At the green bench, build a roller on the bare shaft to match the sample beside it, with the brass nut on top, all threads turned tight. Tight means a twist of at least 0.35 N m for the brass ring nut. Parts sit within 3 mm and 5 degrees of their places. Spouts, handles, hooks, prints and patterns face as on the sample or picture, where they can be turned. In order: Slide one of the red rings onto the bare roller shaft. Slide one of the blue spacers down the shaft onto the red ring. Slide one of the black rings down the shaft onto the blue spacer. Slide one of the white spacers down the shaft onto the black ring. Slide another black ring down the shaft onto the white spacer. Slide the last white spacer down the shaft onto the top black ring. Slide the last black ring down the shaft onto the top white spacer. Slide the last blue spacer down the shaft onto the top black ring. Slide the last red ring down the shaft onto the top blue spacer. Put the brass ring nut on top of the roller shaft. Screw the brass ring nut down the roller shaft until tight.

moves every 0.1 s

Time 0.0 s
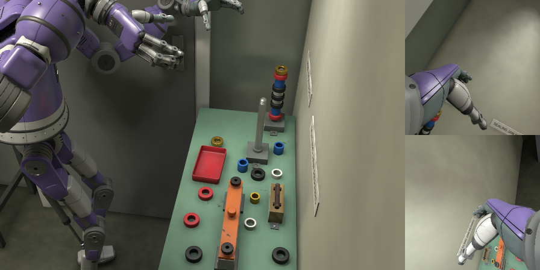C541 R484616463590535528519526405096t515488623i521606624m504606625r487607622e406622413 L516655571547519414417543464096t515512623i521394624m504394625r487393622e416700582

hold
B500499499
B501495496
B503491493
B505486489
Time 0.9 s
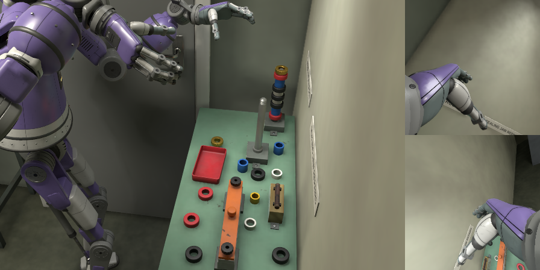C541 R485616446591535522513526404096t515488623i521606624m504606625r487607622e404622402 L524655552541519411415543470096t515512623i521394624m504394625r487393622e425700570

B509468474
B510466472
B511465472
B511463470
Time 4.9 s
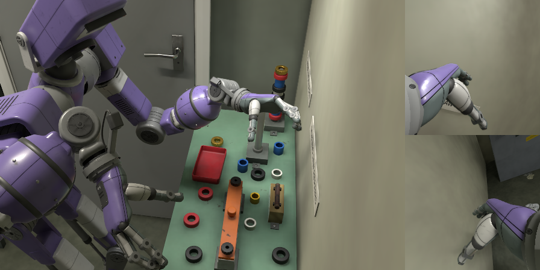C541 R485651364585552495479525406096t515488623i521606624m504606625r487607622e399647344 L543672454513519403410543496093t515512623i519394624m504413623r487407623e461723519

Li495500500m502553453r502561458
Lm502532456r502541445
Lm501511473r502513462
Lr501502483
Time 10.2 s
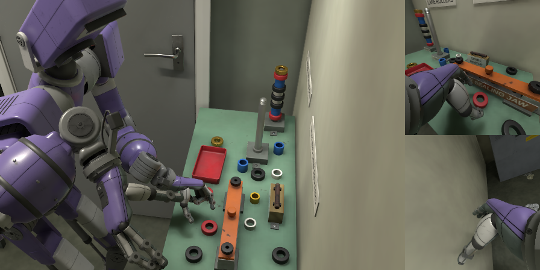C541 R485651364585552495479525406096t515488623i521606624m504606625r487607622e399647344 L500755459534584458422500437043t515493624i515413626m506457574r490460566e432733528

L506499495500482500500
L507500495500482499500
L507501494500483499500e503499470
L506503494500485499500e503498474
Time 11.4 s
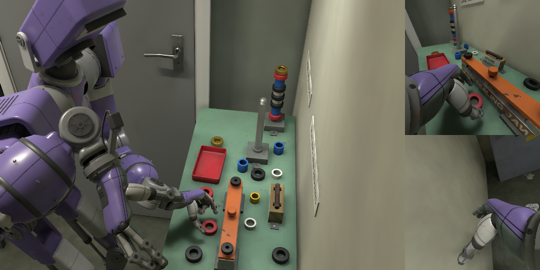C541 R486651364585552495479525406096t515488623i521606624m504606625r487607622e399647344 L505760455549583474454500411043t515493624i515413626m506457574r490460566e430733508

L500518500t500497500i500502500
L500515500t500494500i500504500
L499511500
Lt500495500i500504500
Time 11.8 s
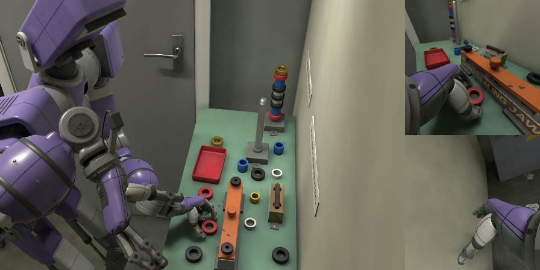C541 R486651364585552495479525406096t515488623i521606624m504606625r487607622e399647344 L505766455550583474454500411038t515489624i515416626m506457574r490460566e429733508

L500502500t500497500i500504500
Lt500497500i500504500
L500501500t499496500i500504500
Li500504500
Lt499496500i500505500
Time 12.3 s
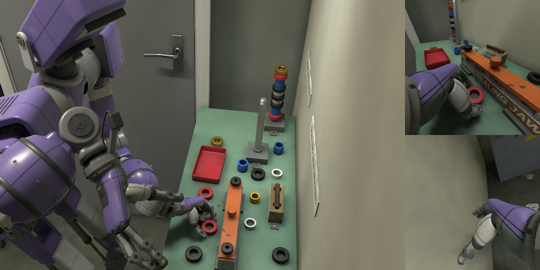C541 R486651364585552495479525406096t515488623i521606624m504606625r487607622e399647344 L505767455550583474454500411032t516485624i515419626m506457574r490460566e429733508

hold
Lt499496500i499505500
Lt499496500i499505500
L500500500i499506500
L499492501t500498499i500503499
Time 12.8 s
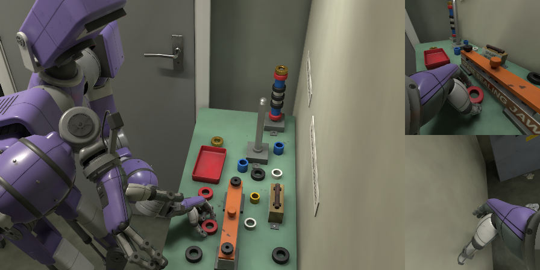C541 R486652364585553495479525406096t515488623i521606624m504606625r487607622e399647344 L505766455549583474454500411028t515483625i515423626m506457574r490460566e429733508

L499482505t500494499i501507499m500500499r500500498e502500504
L499472514t501489498i502511498m500500497r500500497e502501512
L499467525t501488498e500501518
L502467534t501488498i501512498m500500497r500500497e501501524
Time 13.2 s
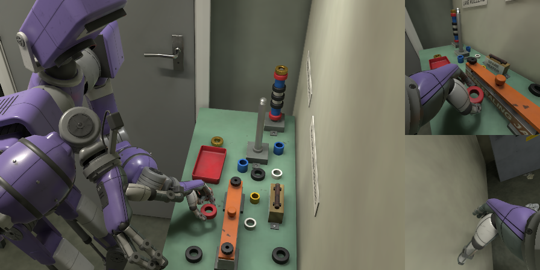C541 R486651363585552495479525406096t515488623i521606624m504606625r487607622e399647344 L504756461549583474454500411027t515482624i516424625m506457571r490460564e429734513

L507469539500501500500m500500497r500500497e504500529
L513471539500503500500m500500497
L519470537500503500500m500500497r500500497
L523470535500503500500
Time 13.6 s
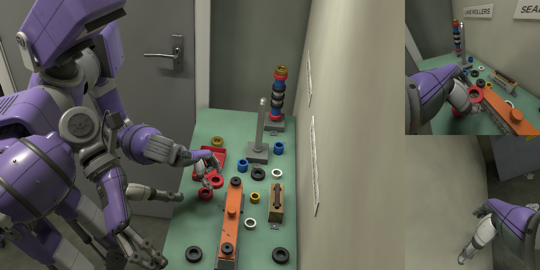C541 R486651364585552495479525406096t515488623i521606624m504606625r487607622e399647344 L511740480548583472450499413027t515482624i515424625m506457567r490460560e432733525

L524471533500504500500m501500497r500499497e520493523
L526469532500504499500e523491523
L526469532501504499500m500500497r500499498e523490520
L526468532501505500500e523489519
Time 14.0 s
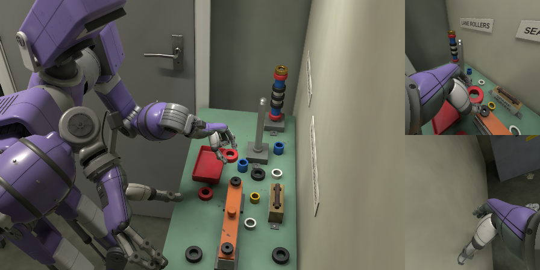C541 R486651364585552495479525406096t515488623i521606624m504606625r487607622e399647344 L520729493547583469445500416027t515482624i515424625m507457565r490459558e441729534

L525468532500505500500m500499498r500499498e523488519
L523468532500504500500e522487519
L522469533500504500500e521486519
L522468534500504499500e520484519
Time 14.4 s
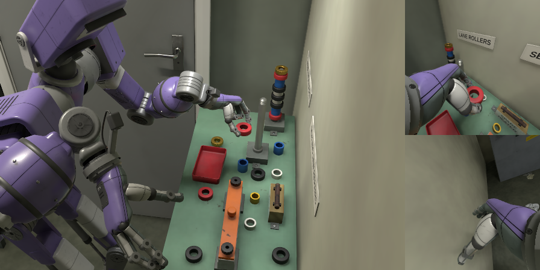C541 R486652364585552495479525406096t515488623i521606624m504606625r487607622e399647344 L532713509544583466439500421027t515482624i515424625m507456563r490458556e451723543

L522469534500504499500e518483519
L523470536500504500500
L523475537500503500500
L523486537500502500500
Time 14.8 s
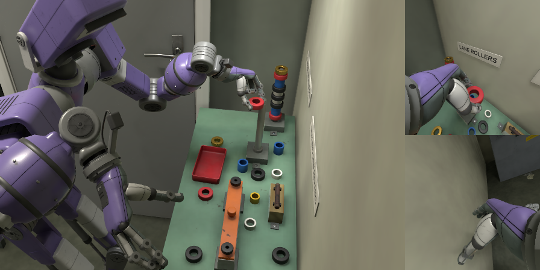C541 R486651364585552495479525406096t515488623i521606624m504606625r487607622e399647344 L540702523542583463435500424027t515482624i515424625m507456563r490458556e459716551

L523495537500502499500
L517502529
L511506520
L505505510
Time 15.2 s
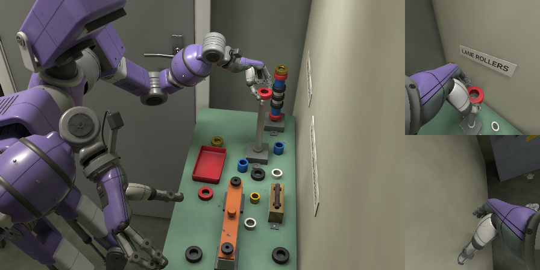C541 R486651364585552495479525406096t515488623i521606624m504606625r487607622e399647344 L548702535542583462433500426027t515482624i515424625m507456563r490458556e459713555

hold
hold
hold
L499505499
L498510499
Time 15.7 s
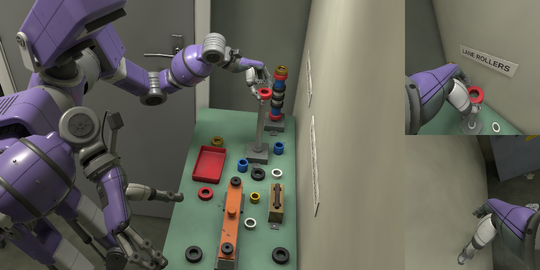C541 R486651364585552495479525406096t515488623i521606624m504606625r487607622e399647344 L548702536542583463433500426027t515482624i515424625m507456563r490458556e458713555

L499511500
L500512500
L500515500
L500520500
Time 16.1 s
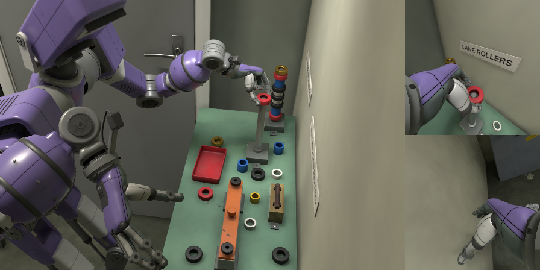C541 R485651364585552495479525406096t515488623i521606624m504606625r487607622e399647344 L548708536542583463433500426027t515482624i515424625m507456563r490458556e454716555

L500529500e485508500
L500538500e481510499
L500542500e480511496
L499542499500500500500
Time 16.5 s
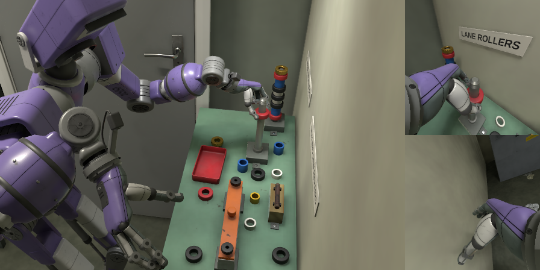C541 R485651364585553495479525406096t515488623i521606624m504606625r487607622e399647344 L548722536542583463433500426027t515482624i515424625m507456563r490458556e447720554

L499543499
L500542500
L500542500
L500542500
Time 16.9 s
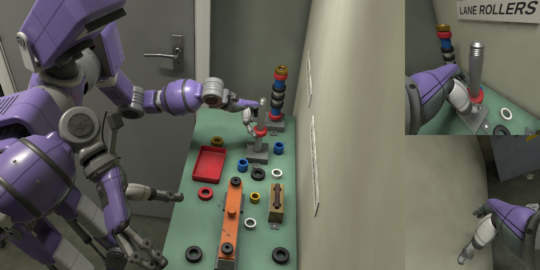C541 R486651364585552495479525406096t515488623i521606624m504606625r487607622e399647344 L548741536542583463433500426027t515482624i515424625m507456563r490458556e440724551

L500536500
L499531500e494503496
L500520500
L500511500t501491499i500509499r500499500
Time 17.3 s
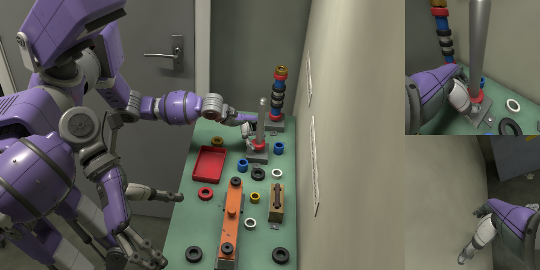C541 R486651364585552495479525406096t515488623i521606624m504606625r487607622e399647344 L548756536542583463433500426027t515482624i515424625m507456563r490458556e437726548

Lt500497500i500503500r500499500
Lt500501500i500499500r500501500
Lt500501500i501499500r500501500
Lt500502500i500498500
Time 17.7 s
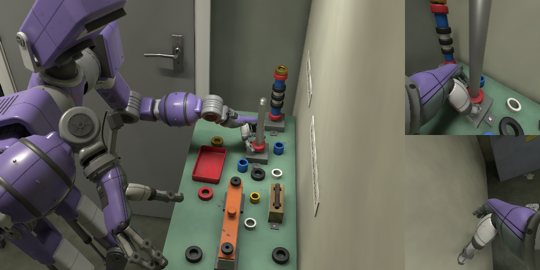C541 R486651364585552495479525406096t515488623i521606624m504606625r487607622e399647344 L548757536542583463433500426029t515483624i515422625m507456563r490458556e437726548

Lt500502500i500498500
Lt500506500i500494500m500500502r500500502
Lt500507500i500493500m500501506r500501505
Lt500506500m500502507r500501506
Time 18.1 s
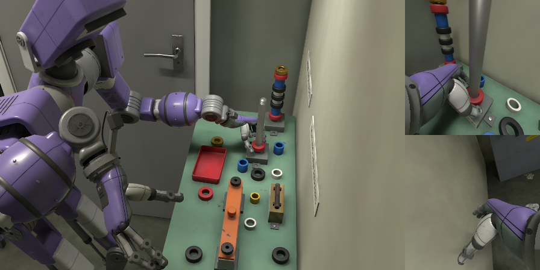C541 R486651364585552495479525406096t515488623i521606624m504606625r487607622e399647344 L548757536542583463433500426038t515489624i515416626m507456567r490459559e437726548

Lt500504500m500501507r500501506
L497498502m499500505r500501505
L491493507m499499504r500501504
L482488510501503501500
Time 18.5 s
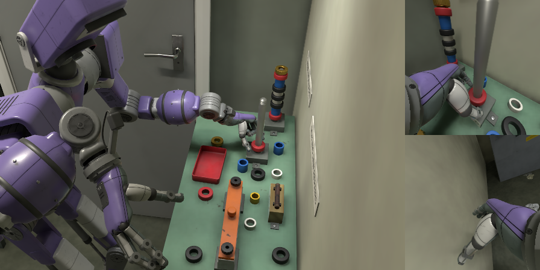C541 R486652363585553495479525406096t515488623i521606624m504606625r487607622e399647344 L546756537542583463433500426041t515492624i515414626m506457573r490460565e435726549

L473484507502509502500
L468484499504514503500
L470489487504517503500
L478495478504517503500
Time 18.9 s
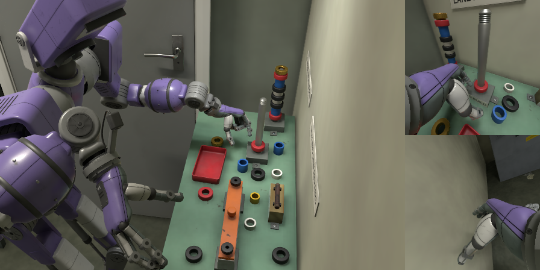C541 R485651364585552495479525406096t515488623i521606624m504606625r487607622e399647344 L532750535530587460419501442042t515492624i515414626m506456574r490460566e426721560

L486500471505518503500
L495503468505518503500t500495500i500504500
L508504467504517503500
L515506473503513503500t500495500i500504500
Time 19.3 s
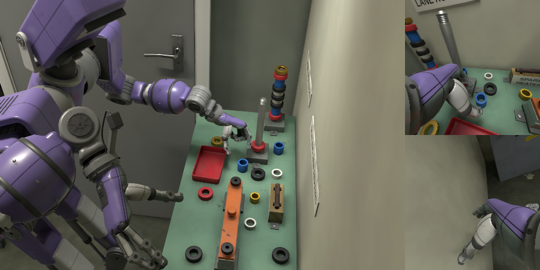C541 R485651364585552495479525406096t515488623i521606624m504606625r487607622e399647344 L532751522516591461407501464036t515488624i515418626m506456574r490460566e431719563

L514510485502508502500i500502500e521498497
L509512494501504501500t500501500
L504507499t500499500i500503500
Lt500494500i500507500m500500499r500499499
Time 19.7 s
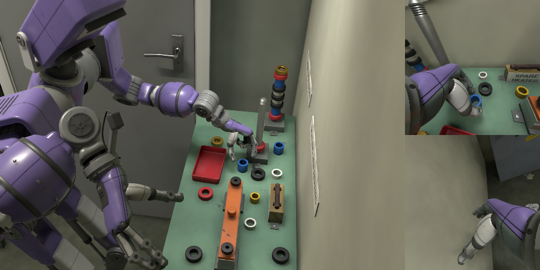C541 R486651364585553495479525406096t515488623i521606624m504606625r487607622e399647344 L535755519512591461405500470035t515488624i515419626m506456574r490460566e437718562

Lt500499500i500501500m500500501r500500501
Lr500500501
L500503501r500500501
L500509501
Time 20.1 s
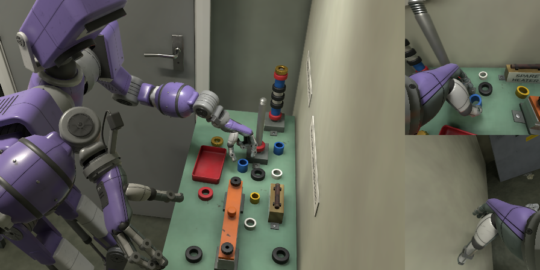C541 R486651364585552495479525406096t515488623i521606624m504606625r487607622e399647344 L535756519512591461405500469033t515486624i515421626m506456575r490460566e437718562

L500514500i500499500
L500516500
L500514500t500495500i500505500
L500511500
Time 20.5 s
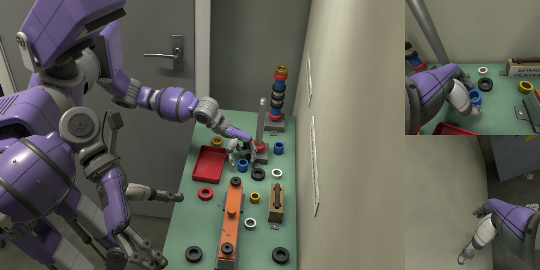C541 R486651364585552495479525406096t515488623i521606624m504606625r487607622e399647344 L535762519512591461405500469030t515485624i515422626m506456575r490460566e436720560

L500508500t500495500i500505500
Lt500496500i500506500
L500501500t500496500
Li500506500
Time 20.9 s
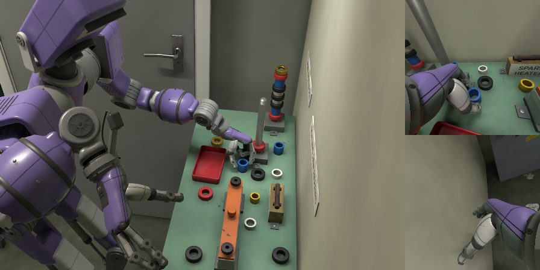C541 R486651364585552495479525406096t515488623i521606624m504606625r487607622e399647344 L535764519512591461405500469023t515480624i515428626m506456575r490460566e435720559

Lt500496500i500506500
L500500500t500496500i500506500
Lt500499500i500502499
Lt500495499i500506498m500500499r500500499
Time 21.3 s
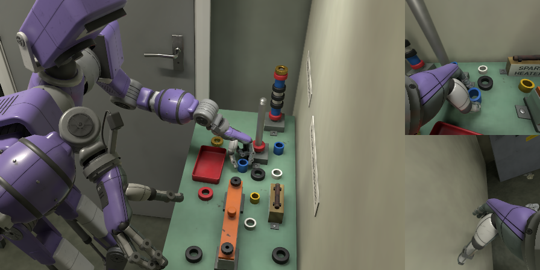C541 R486651364585552495479525406096t515488623i521606624m504606625r487607622e399647344 L535764519512591461405500469020t515479625i515431626m506456575r490460566e435720559

Lt500491498i501510497m500500497r500500497
L500496500t500488497i501511497
L500486500m500500497r500500497
L499474500i501511498m500500497r500500497
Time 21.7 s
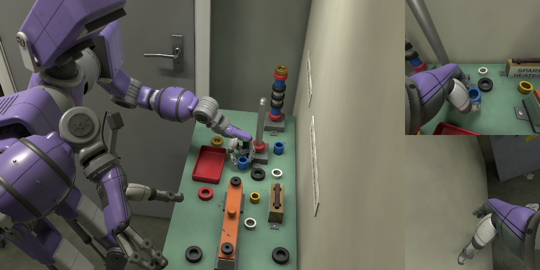C541 R486651364585552495479525406096t515488623i521606624m504606625r487607622e399647344 L535761519512591461405500469018t515478624i515432625m506456572r490460563e436720560

L498460500t501489498m500500497
L498451499500498500500m500500497r500500497
L497448499500495500500
L498446499500492500500m500500497r500499497e516491505
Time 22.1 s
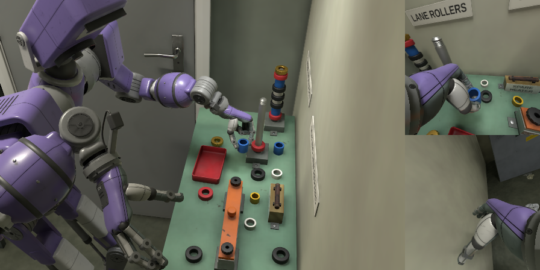C541 R486651364585552495479525406096t515488623i521606624m504606625r487607622e399647344 L534738519515591462407500464018t515478624i515432625m506456568r490460560e439717563

L499447500500491501500
L502446501500490501500m500500497r500499498
L505447502500490500500
L509447506500490500500m500499497r500499498
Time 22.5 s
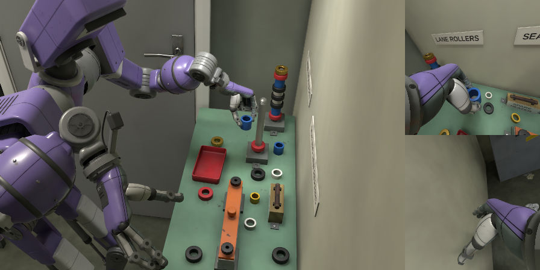C541 R486651364585552495479525406096t515488623i521606624m504606625r487607622e399647344 L535717520520591464412500452018t515478624i515432625m506456565r490458557e450712563

L514452513500491501500
L520458522500491500500
L524470528500492500500
L524482530500494500500
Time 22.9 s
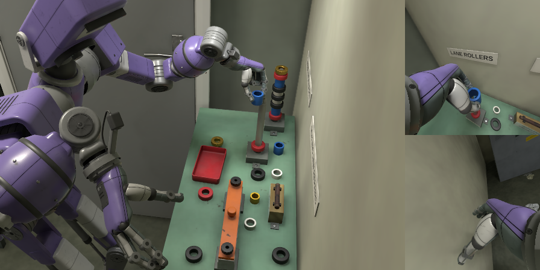C541 R486651364585552495479525406096t515488623i521606624m504606625r487607622e399647344 L544698530524591467420499439019t515477624i515432625m506455563r490458556e463704562

L519495526
L513503517
L506503508
hold
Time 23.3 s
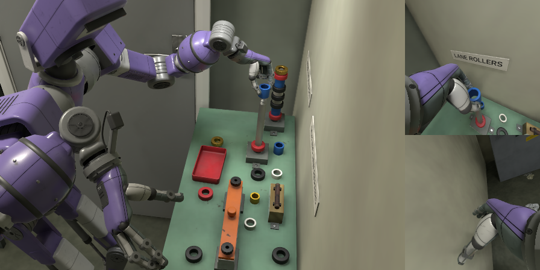C541 R486651364585552495479525406096t515488623i521606624m504606625r487607622e399647344 L549698536525591468421500438019t515477624i515432625m506455563r490458556e464702563

hold
L500505499
L500510499
L500512499
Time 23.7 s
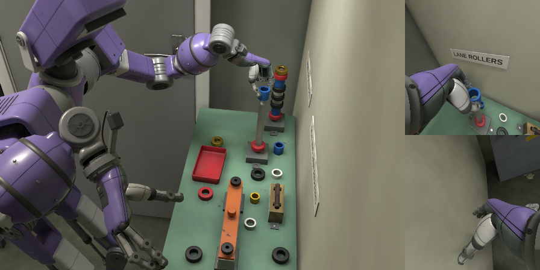C541 R486651364585552495479525406096t515488623i521606624m504606625r487607622e399647344 L549701536525591468421500438019t515477624i515432625m506455563r490458556e463703563

L500511500
L500513500
L500517500
L500525500
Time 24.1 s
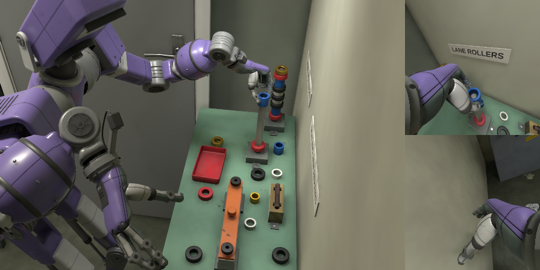C541 R486651364585552495479525406096t515488623i521606624m504606625r487607622e399647344 L549708536525591468421500438019t515477624i515432625m506455563r490458556e460706563

L500534500e484511501
L499539500e482512500
L499540500e483513498
L500541500e484513496
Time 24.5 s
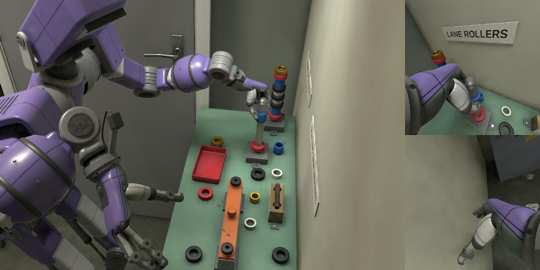C541 R486652364585553495479525406096t515488623i521606624m504606625r487607622e399647344 L549725536525591468421500439019t515477624i515432626m506455563r490458556e453711563

L500541499e485512495
L500540499
L499540500
L499533500
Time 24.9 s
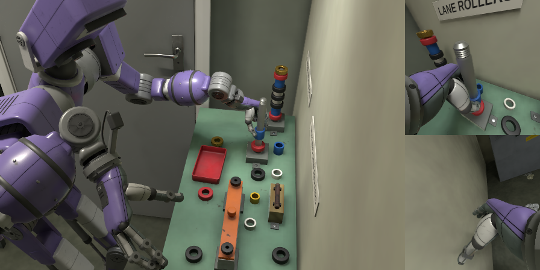C541 R486651364585552495479525406096t515488623i521606624m504606625r487607622e399647344 L549741536525591468421500439019t515477624i515432626m506455563r490458556e447716560

L500524500
L500516500
L500510500t500492499i502509498r500499500
Lt500497500i501503500r500499500
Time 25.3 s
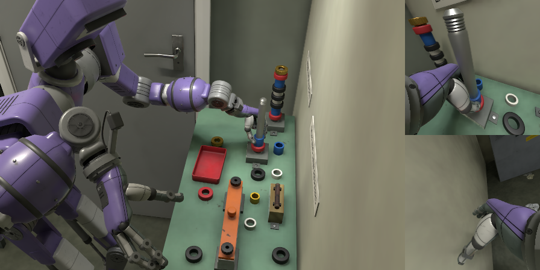C541 R486651364585552495479525406096t515488623i521606624m504606625r487607622e399647344 L549749536525591468421500439019t515477624i515432626m506455563r490457556e445718558

Lt500501500i500499500r500501500
Lt500501500i499498500r500501500
Lt500502500i499498500
Lt500502500i500498500
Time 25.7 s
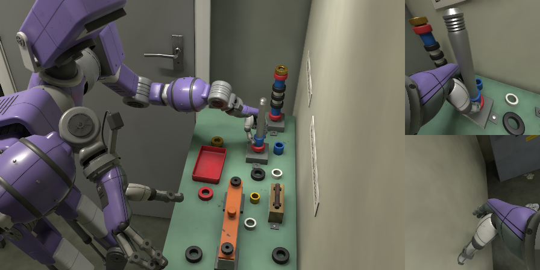C541 R486651364585552495479525406096t515488623i521606624m504606625r487607622e399647344 L549749536525591468421500439022t515479624i514429626m506455563r490458556e445718558

L500499500t500506500i500493500m500500502r500500502
Lt500507500i500491500m500501506r500501505
Lt500505500r500501505
L500500500i500497499m500500506r500501506
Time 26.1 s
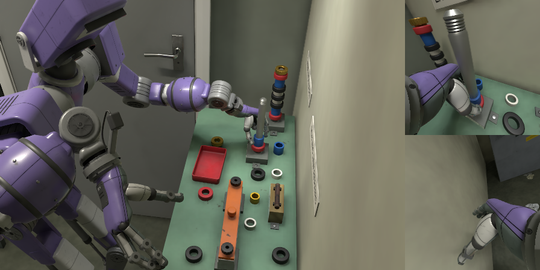C541 R486651364585552495479525406096t515488623i521606624m504606625r487607622e399647344 L549749536525591468421500439032t515485624i514421626m506456568r490459561e445718558

Lm500500506r500501505
L497500503r500501504
L491498508r500500503
L482498511500497500500
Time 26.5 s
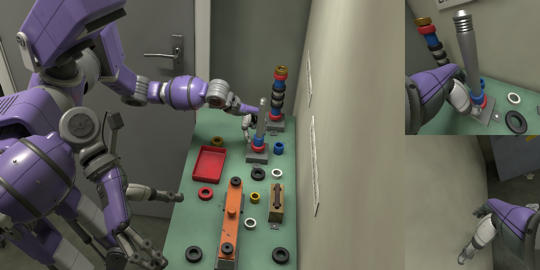C541 R486651364585552495479525406096t515488623i521606624m504606625r487607622e399647344 L546749538525591468422500438032t515486624i515421625m506456574r490460565e443718560

L471501508499492499500m500500501r500500501
L468502499499487498500
L472502488499485497500e476515484
L481502481499484497500e486517476
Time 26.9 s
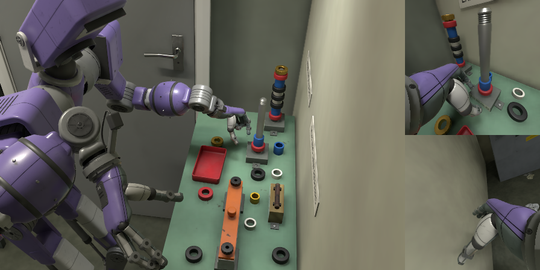C541 R485651364585552495479525406096t515488623i521606624m504606625r487607622e399647344 L535749538533590472433501426032t515486624i515421625m506456574r490460566e432722557

L488503476498483497500e494518468
L494503474498483497500
L499502475499484497500
L503503475499484498500
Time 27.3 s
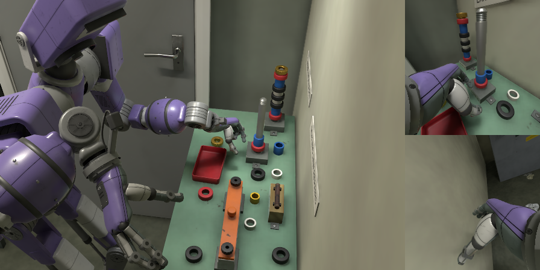C541 R485651364585552495479525406096t515488623i521606624m504606625r487607622e399647344 L532750526545587480457502410032t515486624i515421625m506456574r490460566e431729542

L508503476499484497500
L512504477499484497500e519504467
L515505478498484497500e525499474
L519507479498484497500t500505500i500495500e530495479
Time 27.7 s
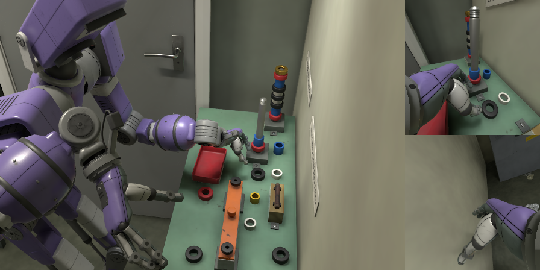C541 R485651363585552494479525406096t515488623i521606624m504606625r487607622e399647344 L538752516553584490480501402032t515486624i515421625m506456574r490460566e439731528

L522510480499485497500t500507500i500493500e534492482
L521513483499488498500e532490488
L514514489499493499500e522492496
L507512495e512495501
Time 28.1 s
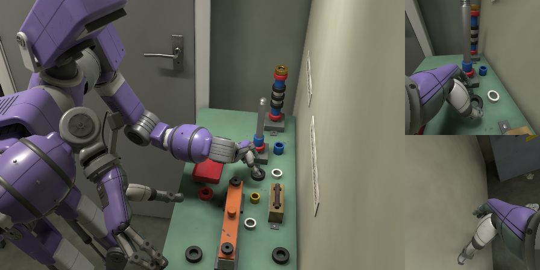C541 R486652363585553495479525406096t515488623i521606624m504606625r487607622e399647344 L546757510556583498496500400042t515492624i515414625m506456574r490460566e452728522

L503506499500499500500e505498502
hold
hold
L499507500e501499506
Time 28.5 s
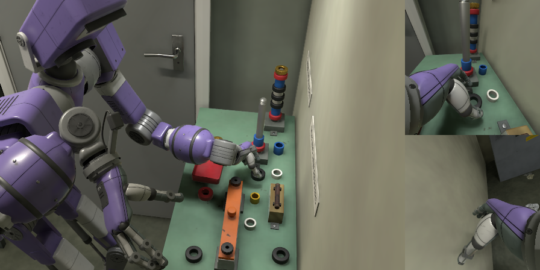C541 R486651363585552495479525406096t515488623i521606624m504606625r487607622e399647344 L546759510556583498496500400042t515492624i515414625m506456574r490460566e453727523

L499513501e503497509
L500515501e501498506
L500515500t500496500i500504500
L500513500t500494500i500506500
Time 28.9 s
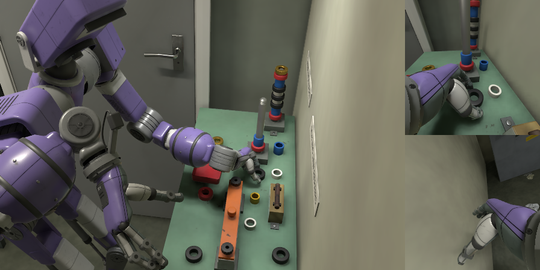C541 R486651364585552495479525406096t515488623i521606624m504606625r487607622e399647344 L546765510556583498496500400040t515491624i515416625m506456574r490460566e454726525

L500509500t500494500i500506500
L499506500t500496500i500506500
Lt500497500
L500505499t501497500
